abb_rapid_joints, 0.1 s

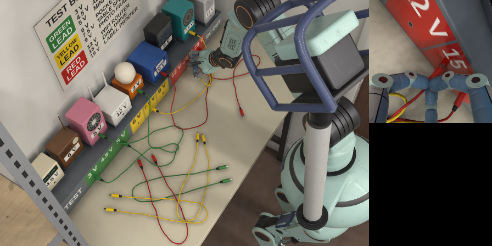R joints 20 44 114 -23 -28 73, 561 -169 30, 67 -7 -74, 27 -90 33, 2, tips 0 -10 132, 6 3 129, -8 6 133. Torso joints 287. Base. Camera -164 806 1541, 34 -41 -84, -83 -55 -7
MoveAbsJ [19.5,44.3,113.6,-23.1,-28.1,72.7], vmax, fine, tool0;
g_MoveTo 2.0;
Set_thumb [0.0,-10.2,132.4];
Set_index [6.3,3.2,129.4];
Set_middle [-7.8,6.0,133.1];
Set_torso [287.0];
Set_base [0.0,0.0,0.0];

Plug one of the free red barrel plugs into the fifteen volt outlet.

MoveAbsJ [19.1,44.7,112.0,-23.3,-27.1,73.3], vmax, fine, tool0;
g_MoveTo 0.0;
Set_thumb [0.0,-4.2,129.4];
Set_index [3.3,2.2,128.4];
Set_middle [0.2,0.0,127.1];
Set_base [0.2,-0.1,0.0];
